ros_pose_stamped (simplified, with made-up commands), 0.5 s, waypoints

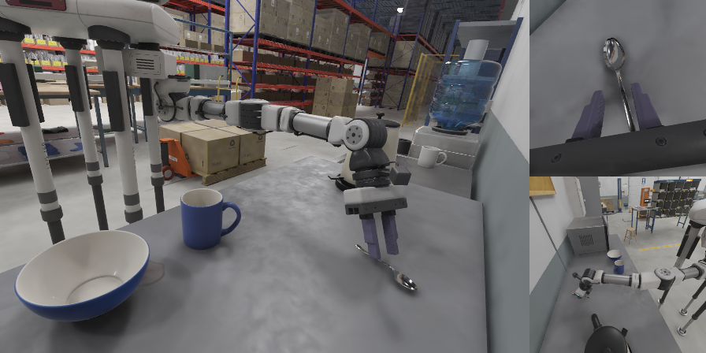R 745 -637 30, 13 -48 -87, -96 -26 0, 34. Camera 452 -1009 321, 14 92 -37, 99 -11 8
pose: {position: {x: 0.7453, y: -0.6373, z: 0.0299}, orientation: {x: 0.768, y: -0.587, z: 0.205, w: 0.157}}
gripper: {position: 0.0341}

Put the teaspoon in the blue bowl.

pose: {position: {x: 0.7418, y: -0.6419, z: 0.0213}, orientation: {x: 0.774, y: -0.578, z: 0.208, w: 0.155}}
